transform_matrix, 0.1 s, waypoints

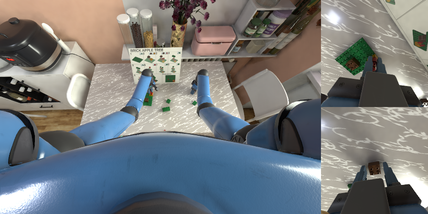R 582 -322 19, 0 0 -100, 74 -67 0, 49. L 576 72 45, 0 0 -100, 59 -81 0, 15. Base. Camera 87 -2 857, 38 -1 -92, -3 -100 0
right matrix: 0.669 0.744 0.000 0.582 0.744 -0.669 -0.002 -0.322 -0.001 0.001 -1.000 0.019; gripper: 0.049
left matrix: 0.806 0.592 0.002 0.576 0.592 -0.806 0.003 0.072 0.003 -0.001 -1.000 0.045; gripper: 0.015
base: 0.000 0.000 0.000

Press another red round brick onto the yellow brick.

right matrix: 0.676 0.737 0.001 0.583 0.737 -0.676 -0.002 -0.322 -0.001 0.002 -1.000 0.019; gripper: 0.000
left matrix: 0.806 0.592 0.006 0.575 0.592 -0.806 0.004 0.072 0.007 0.000 -1.000 0.044; gripper: 0.029
base: 0.000 -0.001 0.000
